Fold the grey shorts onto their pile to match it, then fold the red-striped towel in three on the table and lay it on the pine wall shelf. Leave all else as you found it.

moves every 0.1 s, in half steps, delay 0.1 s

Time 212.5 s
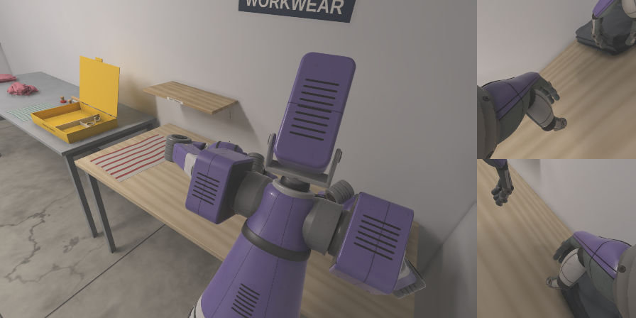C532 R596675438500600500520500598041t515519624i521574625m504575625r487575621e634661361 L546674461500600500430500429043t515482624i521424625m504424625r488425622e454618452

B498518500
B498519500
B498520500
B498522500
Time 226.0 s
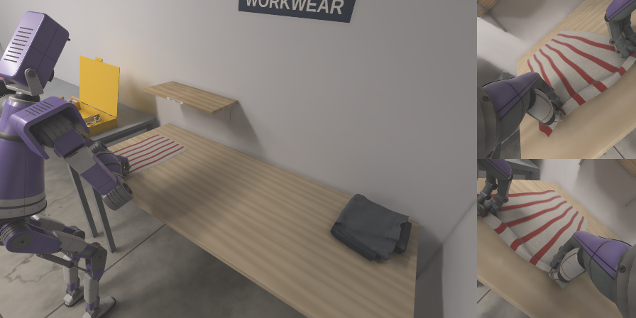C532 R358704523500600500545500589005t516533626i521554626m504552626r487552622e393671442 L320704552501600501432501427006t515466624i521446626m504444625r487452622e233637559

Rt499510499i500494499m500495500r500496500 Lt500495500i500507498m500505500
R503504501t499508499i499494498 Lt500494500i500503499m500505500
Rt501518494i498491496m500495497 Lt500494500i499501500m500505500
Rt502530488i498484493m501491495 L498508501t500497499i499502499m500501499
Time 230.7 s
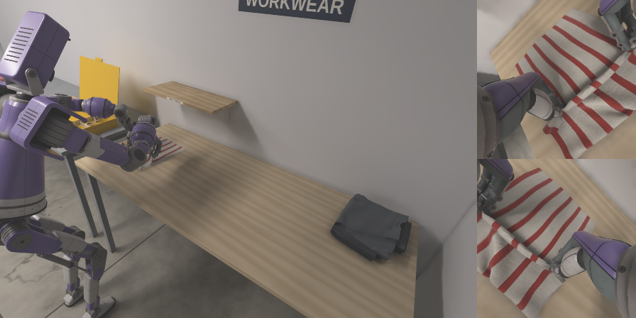C532 R388699563481591462541543581000t515545623i522551626m505549626r487547622e394656487 L348699590471590469438457434000t514461625i522449626m502451625r488453621e275631571

L502510505
R501502502500500500500
hold
hold
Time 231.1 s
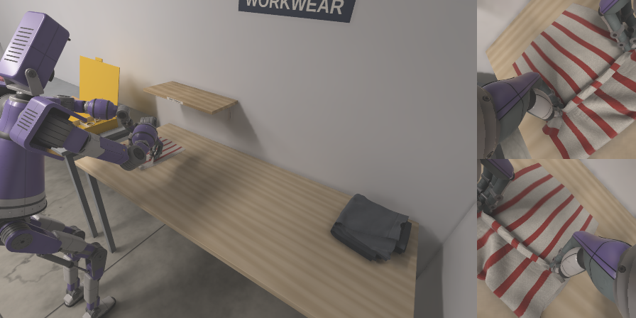C532 R388701564480590461541544580000t515545623i522551626m505549626r487547622e393656489 L348702592470590468438456434000t514461625i522449626m502451625r488453621e277632570

R504500498504500498500 L503498497504500498500
R507500497507500497500 L505498496505500496500
R508498494509500496500 L507498495506500493500
R507498495507500497500 L507498497506500493500
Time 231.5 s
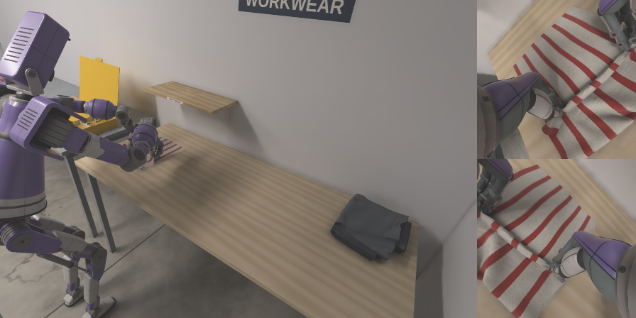C532 R389701564482592464541540582000t515545623i522551626m505549626r487547622e394657487 L349701591472591470438459433000t514461625i522449626m502451625r488453621e276632570

hold
R502500499502500499500 L502500499
hold
hold
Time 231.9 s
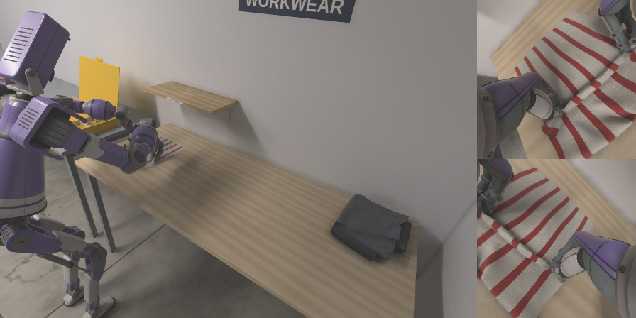C532 R390701563483593467542537583000t515545623i522551626m505549626r487547622e395658485 L350701591474592472437462433000t514461625i522449626m502451625r488453621e275632570

R500498500505500496500t503527486i497480491 L500498500507500495500i497521490
R499496498512500493500t502514493i499493497m499499497r499508501 L499496498511500491500t504480491i498510495m502502498r499492502
R498496496514500492500t500488501i500511501m499513500r499519502 L497496497512500488500t502505499i499489500m501484501r499478502
R498498496515500494500t500472502i501528501m499527500r499528500 L497496497512500488500t501524500i499477500m501475500r500470500e473496503
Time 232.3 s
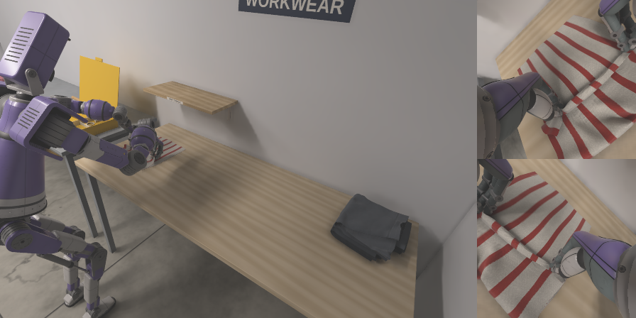C532 R390701563486595472543531585000t515546623i522551626m504550626r487551622e395659483 L350701591478595477435468431000t514460624i521448626m502450626r487449622e273632571

R498498496515500494500t500472502i500524499m500531500r501526500e510508474 L497498499510500489500t501529500i500474499m501475500r500477499
R499498498516500493500t500477500i499518499m500519499r501515498 L499498498510500489500t500522500m501486499r501489498
R499498498516500491500t500490499i498508498r501506499 L498498496512500488500t500508500m501491500r501495499
R498500496514500492500 L498498495512500488500
